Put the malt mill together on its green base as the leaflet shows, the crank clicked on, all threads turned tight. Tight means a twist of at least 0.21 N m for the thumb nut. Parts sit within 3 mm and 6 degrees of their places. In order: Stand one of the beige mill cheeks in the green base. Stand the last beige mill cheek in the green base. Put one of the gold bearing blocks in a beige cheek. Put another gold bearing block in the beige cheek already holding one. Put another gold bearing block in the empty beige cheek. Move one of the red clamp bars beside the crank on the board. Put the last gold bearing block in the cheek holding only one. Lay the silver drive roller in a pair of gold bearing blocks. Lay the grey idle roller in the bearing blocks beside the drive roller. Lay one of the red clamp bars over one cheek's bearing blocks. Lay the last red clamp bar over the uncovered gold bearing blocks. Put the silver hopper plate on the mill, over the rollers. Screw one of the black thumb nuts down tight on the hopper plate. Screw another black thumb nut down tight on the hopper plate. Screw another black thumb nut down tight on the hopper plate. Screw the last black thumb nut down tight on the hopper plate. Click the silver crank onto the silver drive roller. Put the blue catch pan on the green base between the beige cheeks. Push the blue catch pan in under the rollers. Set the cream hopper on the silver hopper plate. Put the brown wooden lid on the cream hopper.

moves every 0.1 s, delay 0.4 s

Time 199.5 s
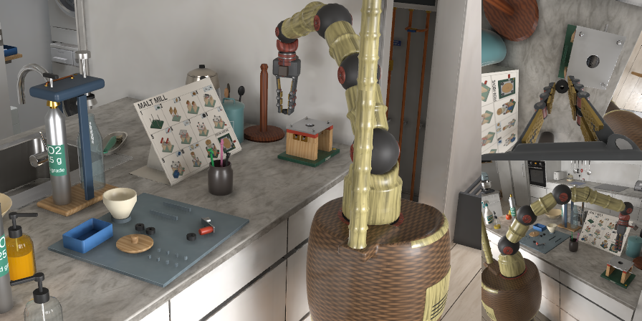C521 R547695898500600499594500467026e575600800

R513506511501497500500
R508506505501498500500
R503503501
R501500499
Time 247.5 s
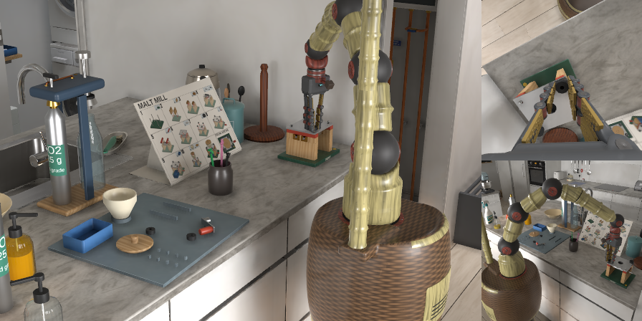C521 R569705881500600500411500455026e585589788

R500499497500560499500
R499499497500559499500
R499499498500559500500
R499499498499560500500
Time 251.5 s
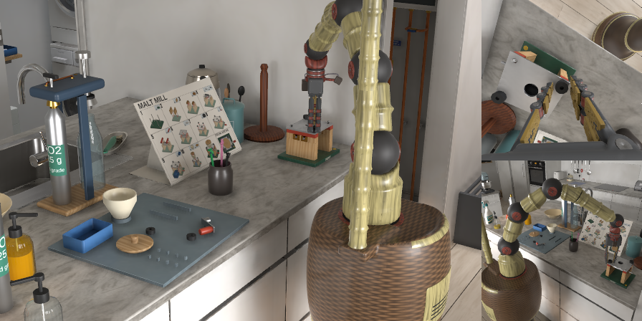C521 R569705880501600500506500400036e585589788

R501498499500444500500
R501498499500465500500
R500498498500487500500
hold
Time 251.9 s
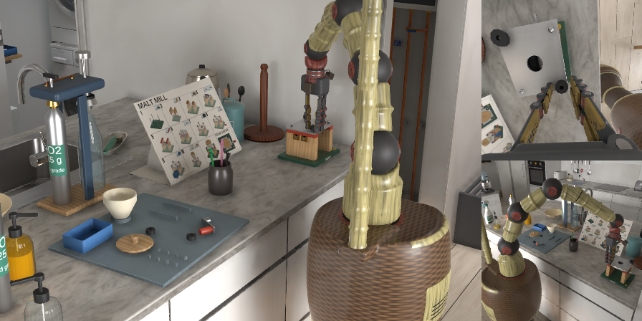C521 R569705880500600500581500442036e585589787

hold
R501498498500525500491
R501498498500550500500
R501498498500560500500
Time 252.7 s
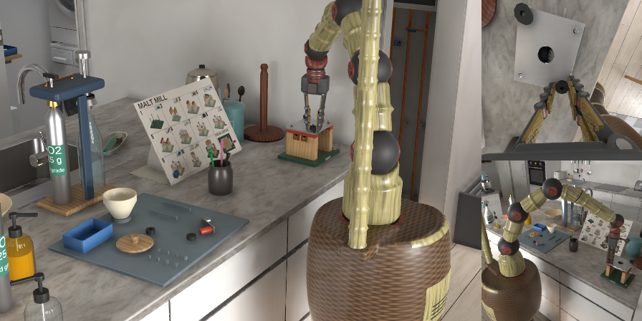C521 R569705881500600500591500458026e585589788

R500498497500561500500
R500498497500561500500
R500498497500561500500
R500498498500561500500
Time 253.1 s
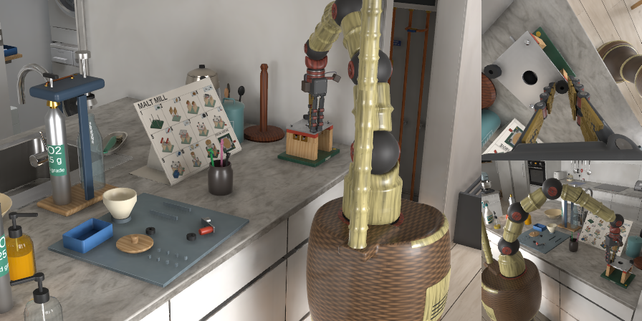C521 R569705881500600500525500403026e585588787

R500498498500561500500
R500498498500561500500
R500498498500560500500
R500498498500560500500
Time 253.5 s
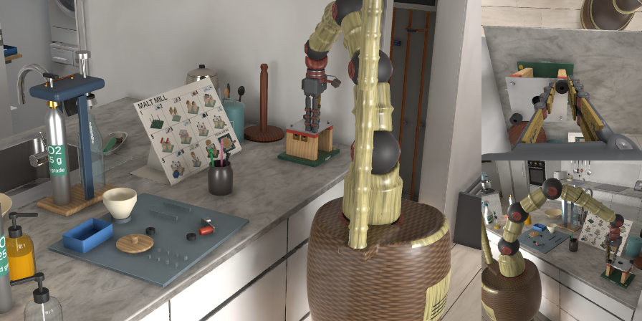C521 R569705881500600500441500419026e585588787

R500498498500560500500
R500498498500560499500
R500498498500560499500
R500498498500561500500
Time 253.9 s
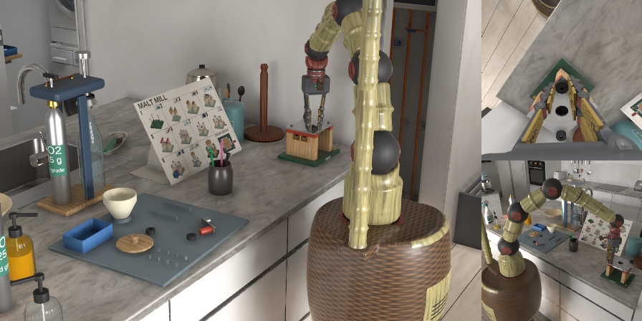C521 R569705880500600500400500496026e585589787

R500498498500561500500
R500498499500560500500
R500498499500560500500
R500498499500560500500
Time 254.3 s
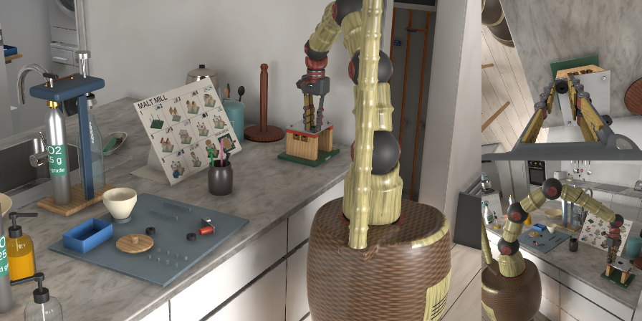C521 R569705880500600500433500575026e585588787

R501498498500560500500
R501498498500560500500
R501498498499556500510
R501498498499536500500
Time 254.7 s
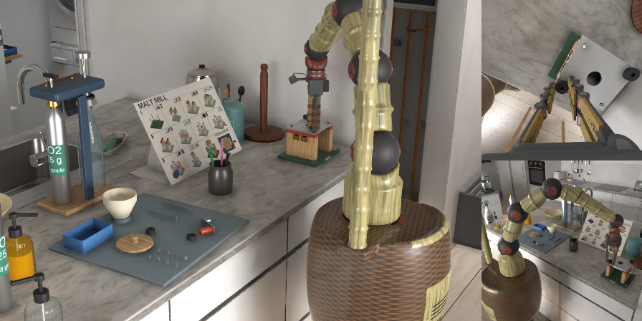C521 R569705880500600501516499599026e585589787

hold
R501498498500502500500
hold
hold
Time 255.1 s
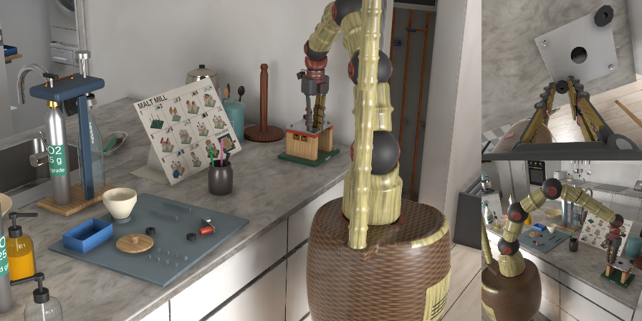C521 R569705880500600500586500552026e585589788

R499498498500496500500
R500498498500475500500
R500498498500453500500
R501498499500442500500
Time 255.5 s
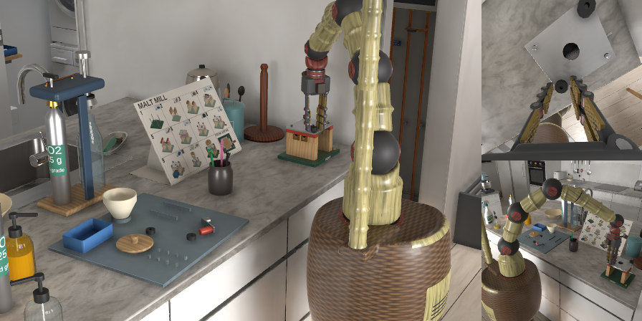C521 R570705880500600500591500541036e585589788

R500498499500440501500
R500498499500440501500
R501498498500440500500
R501498498500440500500
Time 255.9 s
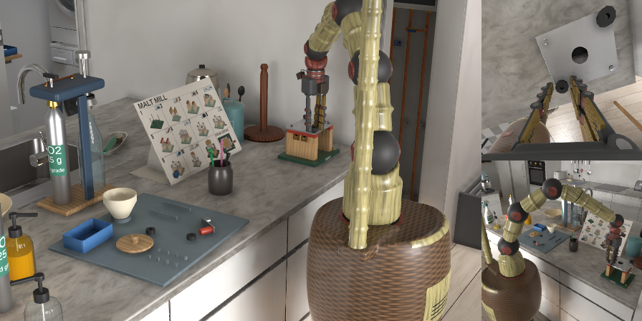C521 R569705880501600500572500570036e585589788

R500498498500440500500
R500498499500440500500
R500498498500440500500
R500498498500440501500
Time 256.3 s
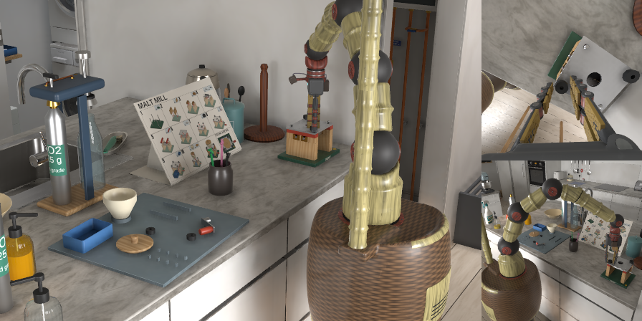C521 R569705880500600500491500600036e585589788

R500498498500440501500
R501498499500441500500
R501498499500441500500
R500498499500440500500
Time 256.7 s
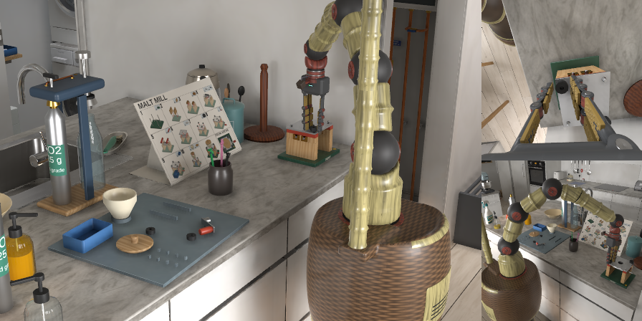C521 R569705880501600500417500556036e585589788

R500499498500440500500
R500499498500440500500
R500498498500440500500
R500497499500440500500
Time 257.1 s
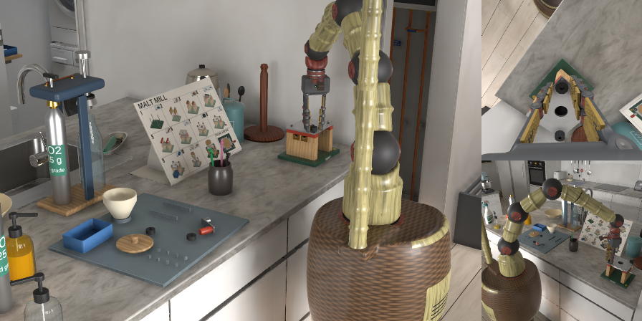C521 R569705880500600500402500483036e585589788

R500498499500440500500
R500499498500440501500
R501498498500440501500
R501498498500440500500
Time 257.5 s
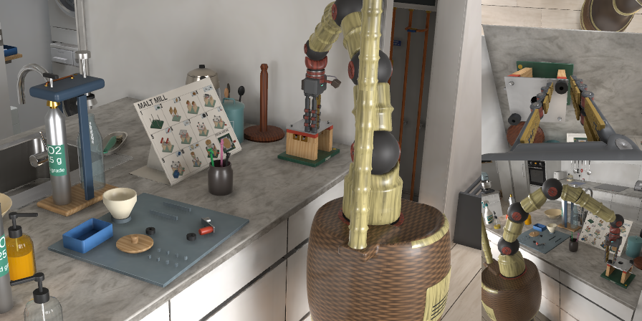C521 R569706880500600500451500413036e585589788

R500498499500440500484
R500498499500440500500
R500498498500444501500
R500498498500465501500
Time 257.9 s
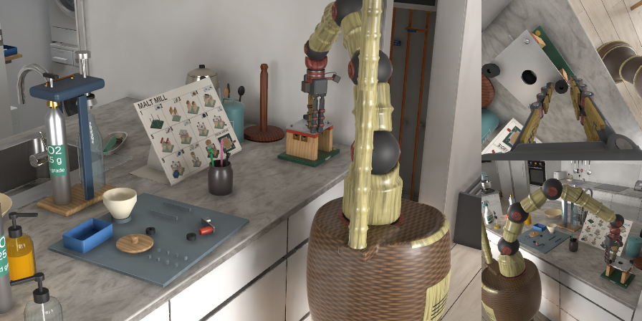C521 R569706880500600500547500412036e585589788

R501498498500487500500
hold
hold
hold
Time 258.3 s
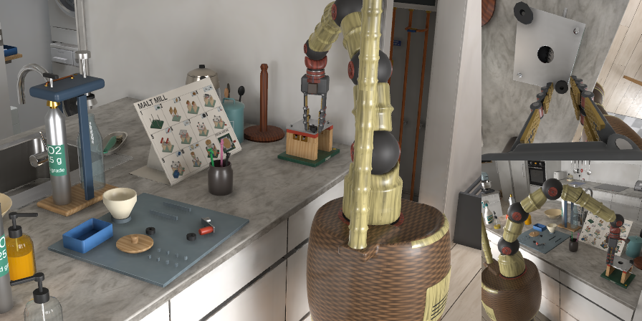C521 R569705880501600500598499479036e585589788

hold
R501498498500500500492
hold
hold
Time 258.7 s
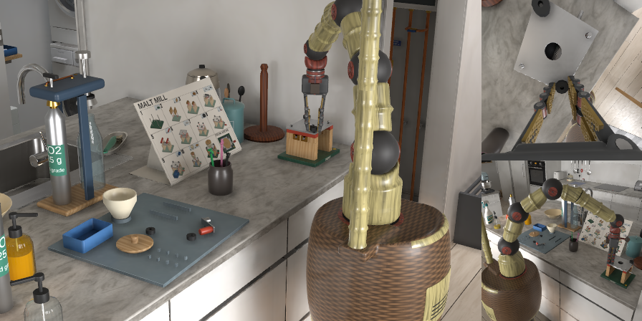C521 R569705880500600500600500490027e585589788

R501498498500525500500
R501498498501550500500
R501498498500560499500
R501498498500561499500
R501498498500561500500
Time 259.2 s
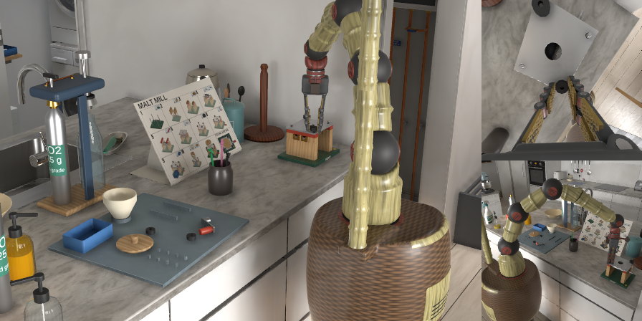C521 R569705880500600500600500490026e585589788

R501498498500560500500
R501498498500561499500
R501498498500561499500
R501498497500561500500
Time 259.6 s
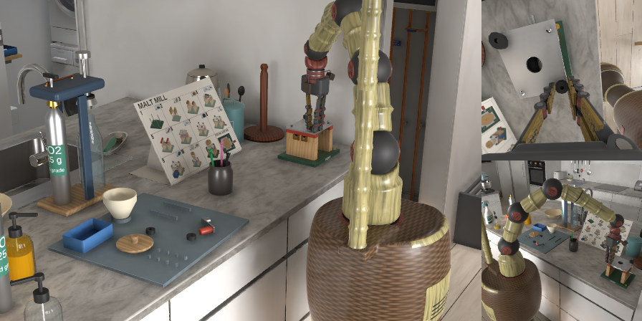C521 R569706880500600500563500422026e585589788

R501498497500561500500
R501498497500560500500
R500498497500560500500
R500498497500561499500
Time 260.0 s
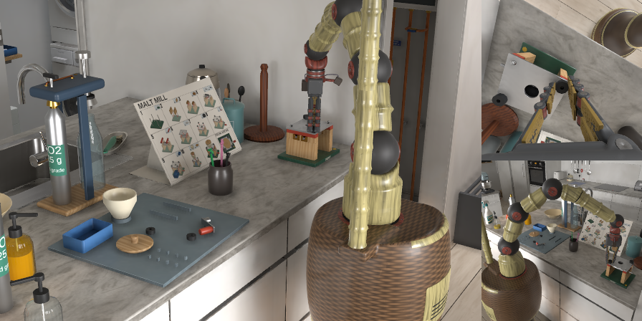C521 R569706881500600500480500402026e585589788

R500498497500561499500
R500498497500561500500
R500498497500561500500
R500498498499560500500
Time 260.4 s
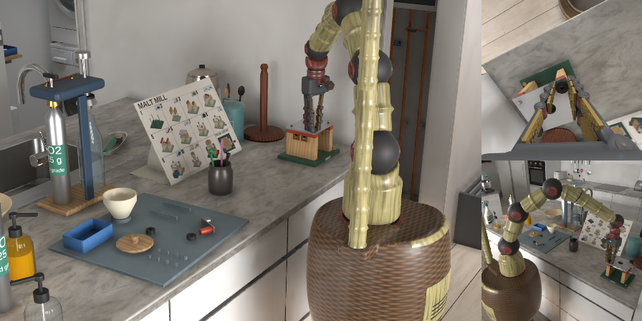C521 R569706881500600500412500453026e585589787

R500498498499560500500
R500498498500561500500
R500498498500561499500
R500498498500560499500
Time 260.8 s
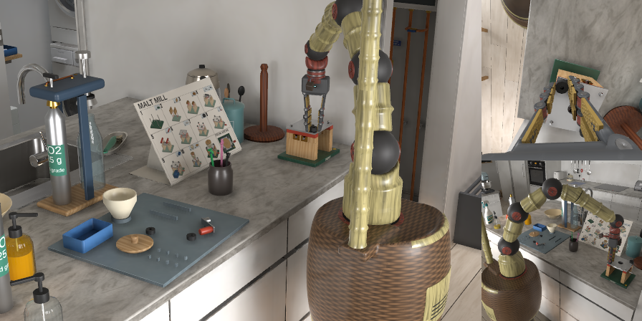C521 R570706880500600501408500540026e585588787

R500498498500560500500
R500498498500560500500
R500498498500560500500
R500498499500560500500
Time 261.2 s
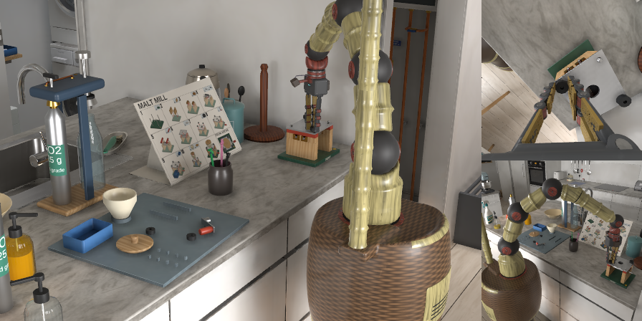C521 R570706880500600500463500593026e585589787

R500498499500556500510
R500498499500535500500
R500498499500513500500
hold
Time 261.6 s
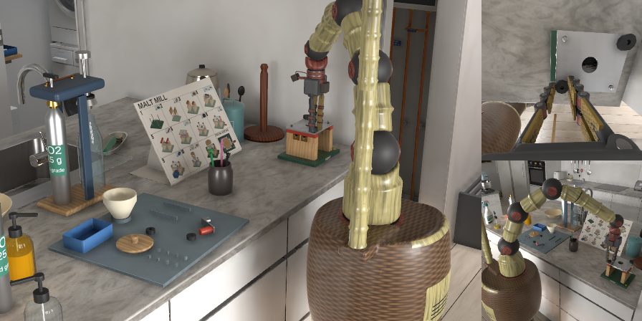C521 R569706880500600500558500582026e585589787

hold
hold
R501498498500496500500
R501498498500475500500
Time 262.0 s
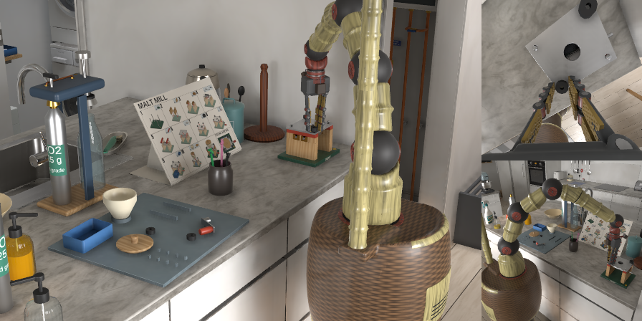C521 R569706880500600500591500541033e585589788

R500498498500453500500
R500498498500443500500
R500498498500441500500
R500498498500440500500
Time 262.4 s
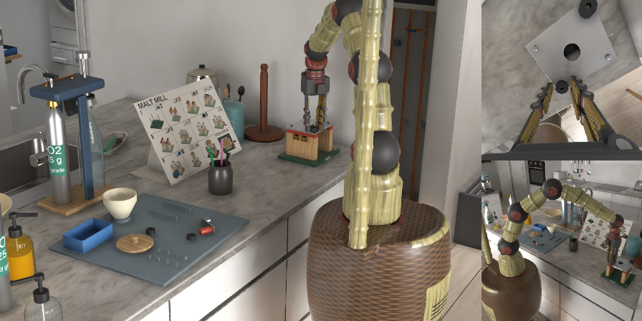C521 R569706880500600500590500543036e585589788

R500498499500440500500
R501498499500440501500
R501498499500440501500
R501498498500440500500
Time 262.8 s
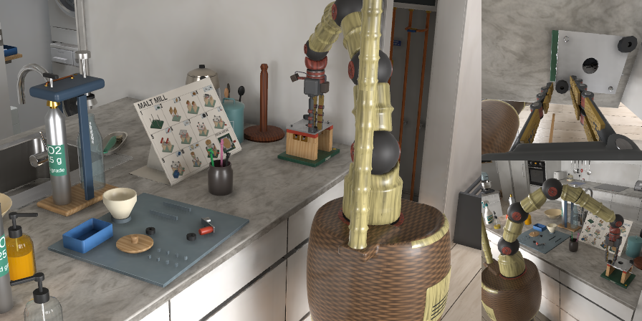C521 R569706880501600500536500593036e585589788

R500498498500440500500
R500498498500440500500
R500498499500440500500
R500498499500440500500
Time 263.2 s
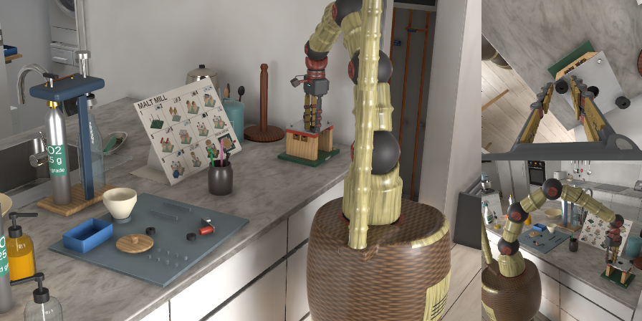C521 R569706880500600500460500592036e585589788

R500498498500440500500
R501498498500440500500
R501498498500440500500
R500498499500440500500
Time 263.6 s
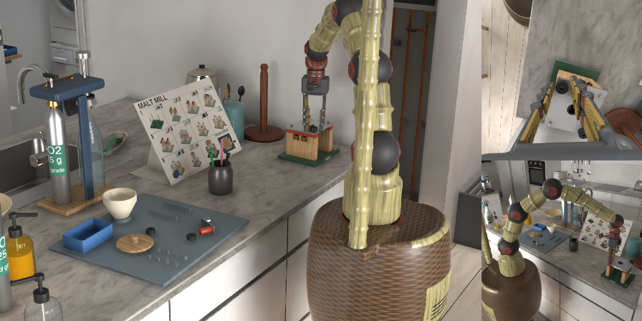C521 R569706880500600500401500516036e585589788

R500498499500440500500
R500498498500440500500
R500499498500440501500
R500498498500440501500
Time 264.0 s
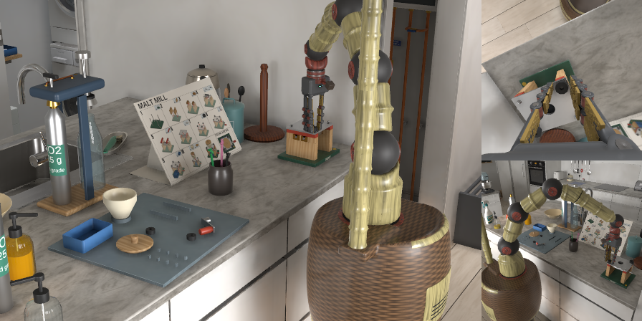C521 R569706880500600500425500433036e585589788

R501498499500440500500
R500498499500440500500
R500498498500441500484
R500498498500441500500
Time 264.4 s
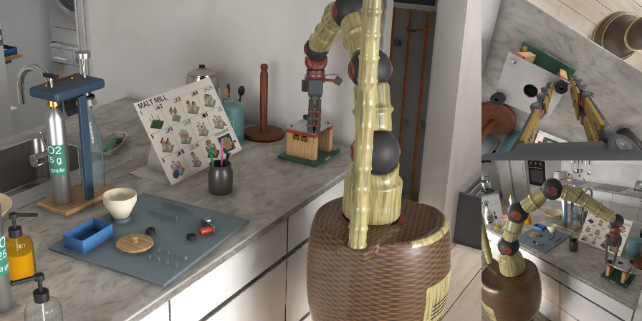C521 R569706880500600500505500400036e585589788

R500498498500444501500
R500498498500464501500
hold
hold
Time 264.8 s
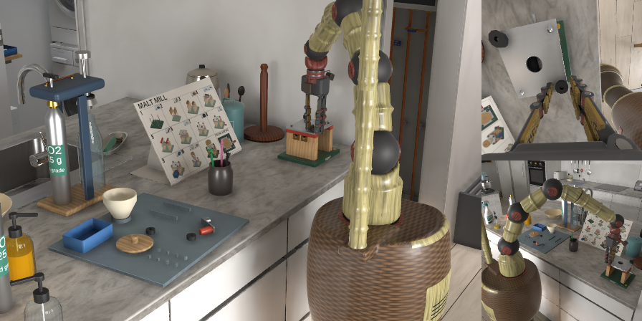C521 R569706880500600500580499440036e585589788

R501498499500500500500
R501498499500500500492
hold
hold
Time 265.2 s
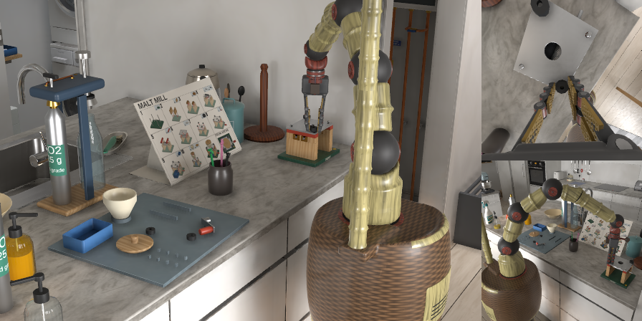C521 R569706880500600500599500490027e585589788

hold
hold
hold
R501498498501525499500
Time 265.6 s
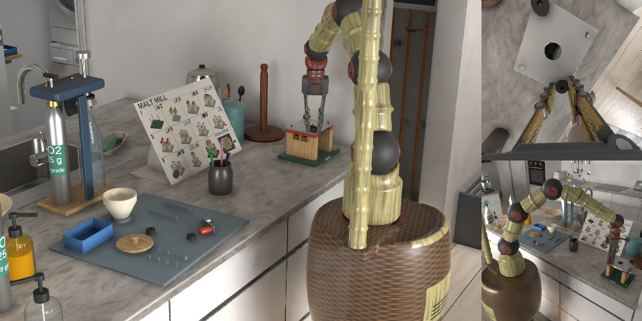C521 R569706880500600499599500490026e585589788

R501498498501549499500
R501498498500559499500
R501498498500560500500
R501498498500561500500
R501498498500561499500
